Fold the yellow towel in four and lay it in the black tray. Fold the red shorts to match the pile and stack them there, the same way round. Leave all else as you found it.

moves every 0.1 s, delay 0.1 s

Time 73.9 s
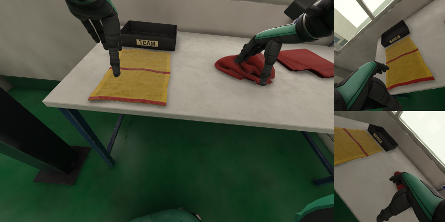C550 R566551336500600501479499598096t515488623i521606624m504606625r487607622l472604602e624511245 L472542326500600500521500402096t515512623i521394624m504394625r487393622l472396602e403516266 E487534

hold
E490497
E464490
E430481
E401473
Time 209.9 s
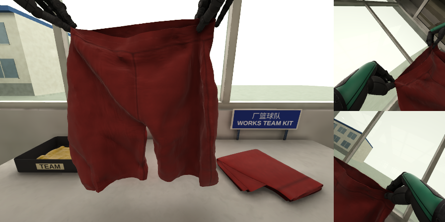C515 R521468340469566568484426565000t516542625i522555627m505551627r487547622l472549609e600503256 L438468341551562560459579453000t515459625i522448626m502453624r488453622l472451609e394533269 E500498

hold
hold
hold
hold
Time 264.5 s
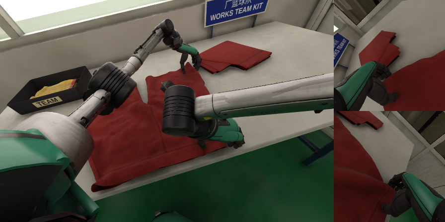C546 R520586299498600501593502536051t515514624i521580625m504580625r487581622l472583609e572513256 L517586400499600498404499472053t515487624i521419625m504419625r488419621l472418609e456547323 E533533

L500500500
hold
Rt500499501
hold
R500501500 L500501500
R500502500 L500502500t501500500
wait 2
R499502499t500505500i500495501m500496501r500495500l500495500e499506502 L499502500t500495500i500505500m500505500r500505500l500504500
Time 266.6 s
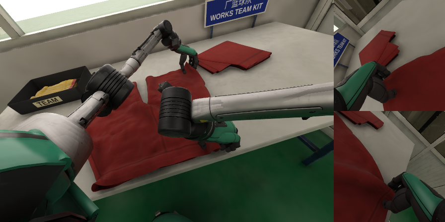C546 R519586298497600501593502536024t515523625i521562626m504562626r487562621l472566609e573520258 L515586400499600498404499472028t515477624i521435626m504433625r488436621l472433609e455548323 E533533

R499502500t500509499i500493499m500494499r500495500l500495500 Lt500494500i500506500m500504500r500505500l500506500
R499502500t500509499i500493500m500494500r500494500l500495500 L498502499t500494500i500506500m500504501r500505500l500506500
Rt500508499i500495500m500495500r500495500l500495500e498507502 Lt500494500i500506500m500504501r500505500l500506500
R499502499t501503499i500493499m500495500r500495500l501495500e500512502 L498503500t500494499i500507499m500505500r500505500l500506500
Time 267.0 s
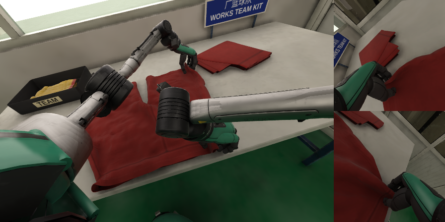C546 R518586298497600501593502536011t514530625i521556626m504555625r487555622l472559609e572522258 L515586399499600498404499472018t515472625i521440626m504438625r488442622l472440609e454548323 E533533

R499502499i500492498m500494499r500494500l501495500e500513502 L498503500t500493500i500507500m500506500r500505500l501506500
R499502500m500494499l500495500 Li500507500m500506500r500505500l501506500
R498502500t501508498i499495498m500498499l500494500 L498502500t500494500i500507499m500506500r500505500l500506500
Rt502523493i498489495m501496497 Lt500497499i500507498m500506499r500505500
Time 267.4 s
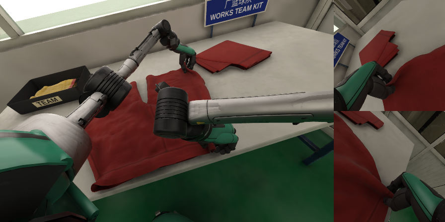C546 R517586298498600501593502536006t515530625i522552626m504550626r487548622l472553609e573525258 L514586399499600499404499472007t515468625i521447626m504444626r488448622l472447610e452549323 E533533

Rt504535486i497483492m501493495 L499503500m500507499
Rt504536484i498480491m501491495 Lm500507499
Lt501483495i499508497m500503498
Rt504534483m501489494 Lt502469489i498514494m501505496
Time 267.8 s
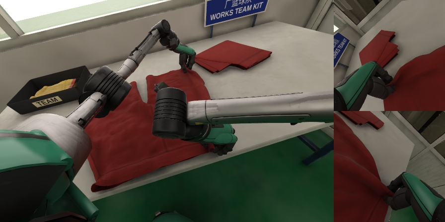C546 R517586298498600501593502536001t515535624i523551626m504551625r487547622l472549609e572525258 L514586399499600499404499472003t516468625i522450625m504450626r488453622l472451610e452549323 E533533

Rt505534483i498478489 Lt504460481i497520490m501508494
Rt505535483m502488494
Lt504462481
hold
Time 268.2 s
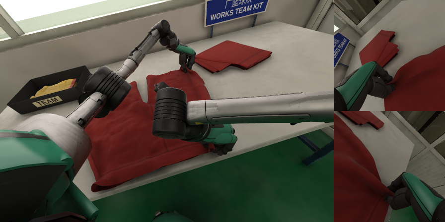C546 R517586298498600502593502536000t515536624i521552626m502551625r487547622l472549609e572525259 L513586399499600498404499472000t516465625i522450626m504450625r488453622l472451610e452549323 E533533

hold
R500501500 L499501500
R500499500 L498498499
R499496500 L496493499
R498493499 L494488499
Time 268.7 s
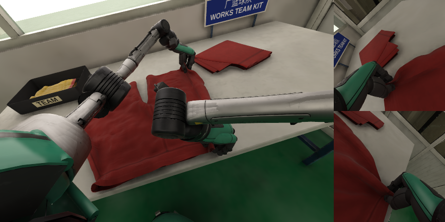C546 R517586298498600501593502536000t515537624i521552626m503551626r487547622l472549609e572525258 L513585399499600498404499472000t516464625i522449626m503450625r488453622l472451610e451549323 E533533

R497491498500499499500 L492483498501499499500
R497490498 L492481497i497522489
R497490499 L491481496500499499500
R497490499500499500500 L491482497500499498500e486495500
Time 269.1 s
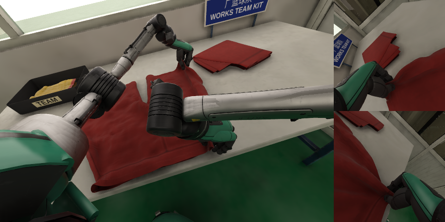C546 R516583297498600501593501537000t515537624i521552626m503551626r487547622l472549609e571523258 L510580398500600499404499471000t516464625i522449626m503450625r488453622l472451610e448548323 E533533

R496490499 L490483497
R496490499500499500500e497488499 L489482497501499499500
R496491499e495486499 L489482496
R496491499501499499500e495486499 L489483497501499499500
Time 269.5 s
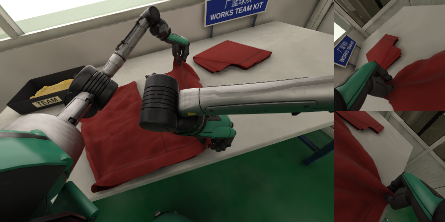C546 R514579297498600501592501538000t515537624i521552626m503551626r487547622l472549609e570521258 L506573397502600500405501470000t516464625i521449626m503450625r488453622l472451610e442547323 E533533

R496492498e495491500 L490484497
R496492498e496493500 L489485497500499499500
R496492499500499500500e497491499 L488484496501499498500
R496492499500499499500e495489499 L487484496
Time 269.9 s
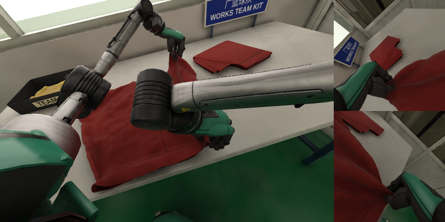C546 R513575296499600502592500539000t515537624i521552626m503551626r487547622l472549609e568515258 L501565396503600501405503469000t516464625i521449626m503450625r488453622l472451610e436546322 E533533

R496492498e494489499 L487486496500499499500
R495492498e492488499 L487485497500499499500
R495493498501499499500 L487485496500499498500
R495493498 L486486496501499498500
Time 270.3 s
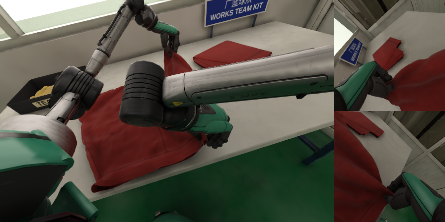C546 R511573296500600502592499540000t515537624i521552626m503551626r487547622l472549609e566512258 L497560394505600502406505467000t516464625i521449626m503450625r488453622l472451610e433545322 E533533

R495493498e495492499 L486486496501498498500
R495493499500500499500e494489499 L486486496
R495493499e492486497 L486486496500499499500
R495493498500499499500e492489498 L485486496500499498500
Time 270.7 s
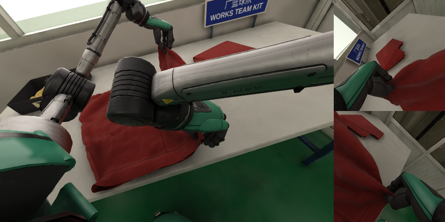C546 R509570296502600503591497540000t515537624i521552626m503551626r487547622l472549609e564508258 L491555393507600503406508466000t516464625i521449626m503450625r488453622l472451610e428544321 E533533

R495493498501499499500e493493499 L484487496
R494493498e494496500 L484486496501498498500
R494494498501500499500 L484487495
R494494498 L483487495501499499500
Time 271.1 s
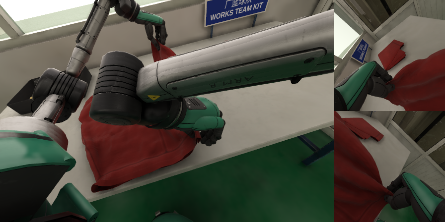C546 R507567295503600503591496541000t515537624i521552626m503551626r487547622l472549609e561505257 L485549391509599504407510464000t516464624i521449626m503450625r488453622l472451610e423543319 E533533

R494495498500499499500e493494499 L483489495500499499500
R494495498500499499500i497477489e491489497 L483489495500499498500
R495495498e490489497 L484490496500498498500
R495495498501500499500e492490497 L486490496
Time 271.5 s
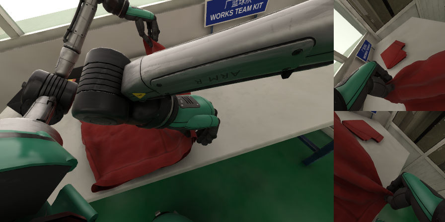C546 R504565294505600504591494542000t516537624i522552626m503551626r487547622l472549609e557501256 L477544389512599505408513462000t516463624i521449626m503450625r488453622l472451610e416542316 E533533

R496497499e495494498 L489492497
R498498499 L493495498
L496498499500500500500
hold
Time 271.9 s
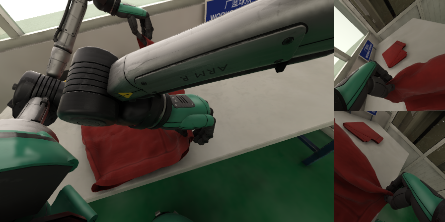C546 R503564294506600505591493542000t516537624i522552626m503551626r487547622l472549609e556499256 L474542388512599505409513461000t516463624i521449626m503450625r488453622l472451610e415541316 E533533

hold
R499499499
hold
hold
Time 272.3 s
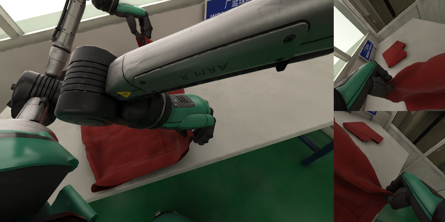C546 R503564294506600505591493542000t516537624i522552626m503551626r487547622l472549609e555499256 L473541388512599505409514461000t516463624i521449626m503450625r488453622l472451610e414541316 E533533

hold
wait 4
B497503500
B491508500
B484516500
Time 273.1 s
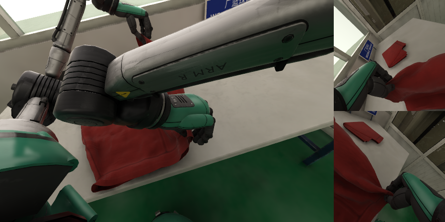C546 R503564294505600505591493542000t516537624i522552626m503551626r487547622l472549609e555499256 L473541388512599505409513461000t516463624i521449626m503450625r488453622l472451610e414541316 E533533

R497499499 B477523500
B471529500
B467532500
B465534500
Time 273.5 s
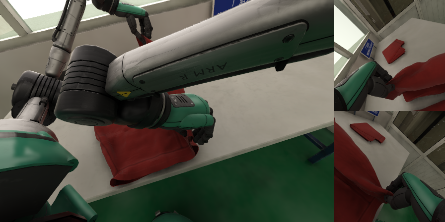C546 R503564294505600505590493542000t516537624i522552626m503551626r487547622l472549609e558499256 L473541388512599505409513461000t516463624i521449626m503450625r488453622l472451610e417541316 E533533

B464535500
B465535500
B468532500
B472527500
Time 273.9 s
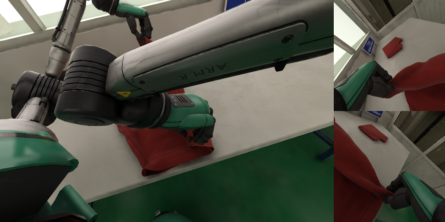C546 R503564294506600505591493542000t516537624i522552626m503551626r487547622l472549609e558499256 L473541388513599505409514461000t516463624i521449626m503450625r488453622l472451610e417541316 E533533

B477522500
B484515500
B492508500
hold
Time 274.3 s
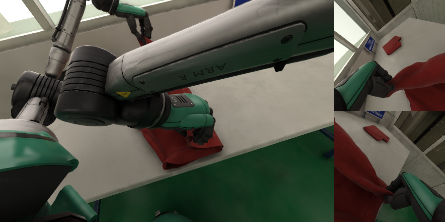C546 R503564294506600505590493542000t516537624i522552626m503551626r487547622l472549609e557499256 L473541388513599505409514461000t516463624i521449626m503450625r488453622l472451610e416541316 E533533

hold
hold
R500499499500499500500
hold
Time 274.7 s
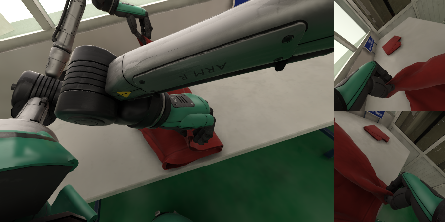C546 R503564294505600505590493542000t516537624i522552626m503551626r487547622l472549609e555499256 L473541388512599505409513461000t516463624i521449626m503450625r488453622l472451610e414541316 E533533

hold
hold
hold
hold
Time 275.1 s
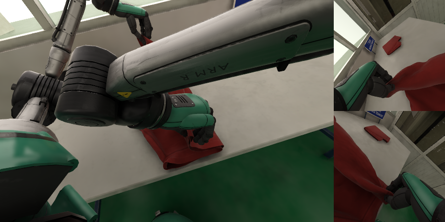C546 R503564294506600505590493543000t516537624i522552626m503551626r487547622l472549609e555499256 L473541388512599505409514461000t516463624i521449626m503450625r488453622l472451610e414541316 E533533

hold
R501499500 L501499500 B499501500
R503499501 L502499501 B498502499
R504500501 L503499501 B496503499
R505500501 L504499501 B495505498
R506500502500499500500 L505499501500499500500 B493506498
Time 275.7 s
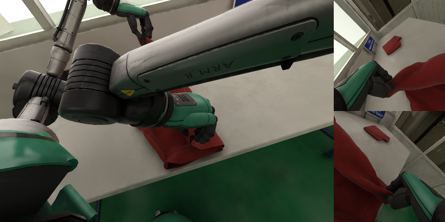C546 R504564295506600505590493543000t516537624i522552626m503551626r487547622l472549609e556499255 L474541389512599505409513461000t516463624i521449626m503450625r488453622l472451610e415541316 E533533

R507499503 L506499502 B493507497
R509500503 L507500503 B491507498
R511499503 L508499503 B491508497
R511500504500499500500 L508499503500499500500 B490509497
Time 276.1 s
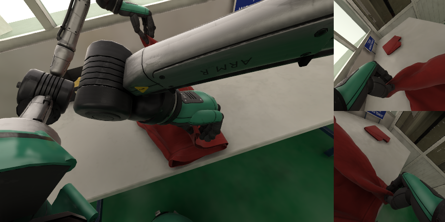C546 R507564296506600505590493544000t516537624i522552626m503551626r487547622l472549609e559499255 L477541390512599505409513461000t516463624i521449626m503450625r488453622l472451610e417541317 E533533

R511499504 L509498503 B489510496
R512500505500499500500 L510500504501499500500 B488511496
R512499505 L510500504 B487511496
R513499505500499500500 L510499504501499500500 B487511496
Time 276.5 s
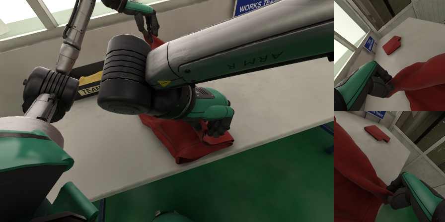C546 R512564298505600505589493545000t516537624i522552626m503551626r487547622l472549609e563499253 L480541391512599505409513460000t516463624i521449626m503450625r488453622l472451610e420541318 E533533

R514500506 L511499505500499500500 B487511496
R514500505500499500500 L511498504500499500500 B487512496
R514499506 L511499505500499500500 B487512496
R513499506 L510500505 B487512496
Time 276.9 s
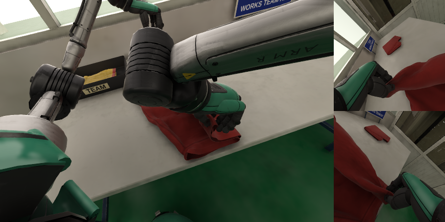C546 R517564300505600504589493546000t516537624i522552626m503551626r487547622l472549609e567499252 L485541393512599506410514459000t516463624i521449626m503450625r488453622l472451610e424540320 E533533

R513499505501499500500 L510499504500499500500 B487511496
R513500505 L510499504 B488511496
R513500505500499500500 L510499504 B488511496
R512500505 L510499504501499500500 B489510496
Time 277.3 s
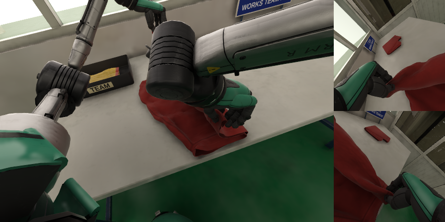C546 R523564302505600505588493547000t516537624i522552626m503551626r487547622l472549609e571499250 L489541395512599505411513457000t516463624i521449626m503450625r488453622l472451610e428540321 E533533

R510499505500499500500 L508500504 B489509496
R509499504 L508499503 B490509497
R510499503 L508499503500499500500 B491508497
R508500503 L506499503 B493507498
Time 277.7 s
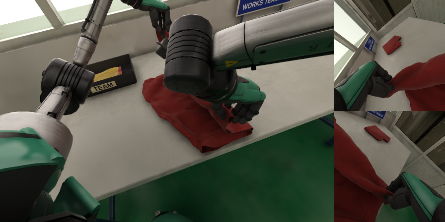C546 R527564304505600505588493548000t516537624i522552626m503551626r487547622l472549609e574500249 L493541397512599506411514457000t516463624i521449626m503450625r488453622l472451610e431539322 E533533

R507500503500499500500 L505500503 B494506498
R506500503 L505499502 B495505498
R504499502 L503500501 B495504498
L502499500
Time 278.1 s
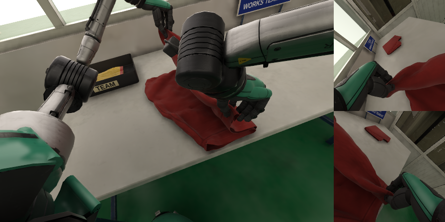C546 R530564306505600505587493548000t516537624i522552626m503551626r487547622l472549609e576500247 L495541398512599506411514456000t516463624i521449626m503450625r488453622l472451610e434538323 E533533

R502499500 L501499500 B498501500
hold
R501500500
hold
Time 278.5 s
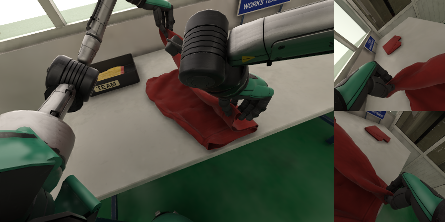C546 R531564306505600505587493548000t516537624i522552626m503551626r487547622l472549609e577500247 L495541398512599506411514456000t516463624i521449626m503450625r488453622l472451610e434538323 E533533

hold
hold
hold
R500500499501500499500 L499499499501500499500
R499500499501500498500 L498500499501500497500
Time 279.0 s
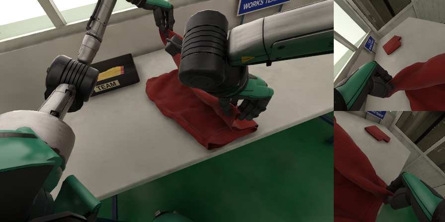C546 R531564306505600505587493548000t516537624i522552626m503551626r487547622l472549609e577500247 L495541398512599506411514456000t516463624i521449626m503450625r488453622l472451610e434538323 E533533

R499499499501500497500 L496500499502500495500
R498499499502500496500 L495501499503500494500
R498500498503501495500 L494502498504501493500t504464482
R498501498503501495500 L494502497504501492500
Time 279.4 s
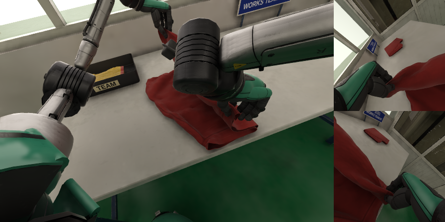C546 R530564306511599508587487548000t516537624i522552626m503551626r487547622l472549609e574499248 L494542398520597510413523457000t516463624i521449626m503450625r488453622l472451610e429542321 E533533

R498501498503501495500 L493503497504501491500
R498501498503500494500 L493504497504501491500
R497502498503500494500e486494503 L493505497504501491500
R497502498503500494500 L493505497504500491500
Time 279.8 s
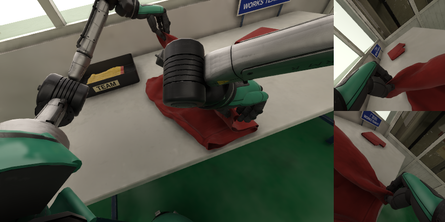C546 R530564305518598511586479547000t516537624i522553626m503552626r487547622l472549609e572498249 L492543397531594515415534460000t516463624i521448626m503450625r488453622l472451610e423546319 E533533

R498502498504501494500 L492506497504500491500
R498502497504501494500e490503506 L492506497504501492500
R497502497503500494500e493507507 L492506497504501492500
R497502498503500494500 L492507497504501491500
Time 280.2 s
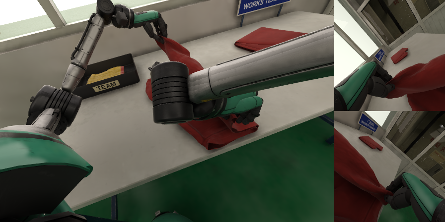C546 R529566305526595516584469544000t516537624i522553626m503552626r487547622l472549609e567497251 L490545396542589520419546463000t516463624i521448626m503450625r488453622l472451610e416551315 E533533

R497503498503501494500e494508507 L493508497504501491500
R497503498503501494500e495511508 L492507497504500491500
R496503497503500494500 L492507496503500492500
R496503497503500494500e490508507 L492509496503500493500
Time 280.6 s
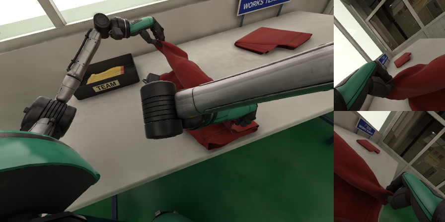C546 R528567304534592519582461543000t516537624i522553626m503552626r487547622l472549609e564500254 L487548395552582524426558466000t516463624i521448626m503450625r488453622l472451610e411556310 E533533

R497503497504501494500e490506506 L492510496503501494500
R497505497504501494500 L491512497503501494500e493510489
R496505497504500494500e483497503 L492513497502501494500
R495505497503500493500e479494502 L491514496503500493500
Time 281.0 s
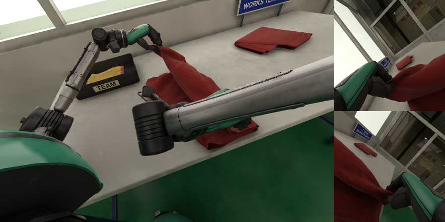C546 R527568304542588524578452540000t516538624i522553626m503552626r487547622l472549609e560503256 L484552394560575527431566469000t516463624i521448626m503450625r488453622l472451610e407561305 E533533

R495506497503501493500e477495502 L492515495503500493500
R496505498503501494500e478495501 L491515496503500494500
R496504497503500495500e480495500 L492514496502501495500
R497504497503500495500e483496500 L493513496502501495500
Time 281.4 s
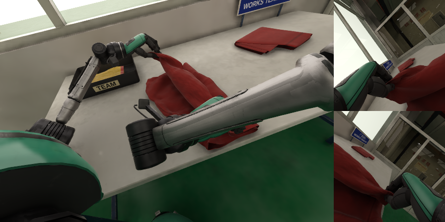C546 R526570303550582527574443537000t516538624i522553626m503552626r487547622l472549609e551501257 L481558392566569530437573472000t516462624i521448626m503450625r488453622l472451610e406567300 E533533

R498503497502500496500e486498500 L495510497502500496500
R498502498501501497500 L496507498501500497500
L498504499
R500500500
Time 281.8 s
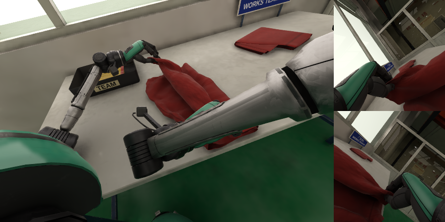C546 R525571302554579529571438535000t516538624i522553626m503552626r487547622l472549609e545500257 L479561391570564531441577474000t516462624i521448626m503450625r488453622l472451610e407573297 E533533

hold
hold
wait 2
Le495494500
Le486484500
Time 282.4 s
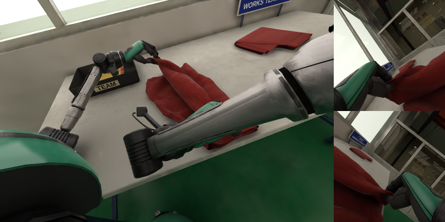C546 R525572302554579529571439535000t516538624i522553626m503552626r487547622l472549609e545500257 L479562391570564531441576474000t516462624i521448626m503450625r488453622l472451610e407573297 E533533

L499499500e480475500
Le480472501
Le483471501
L499500500e486472501
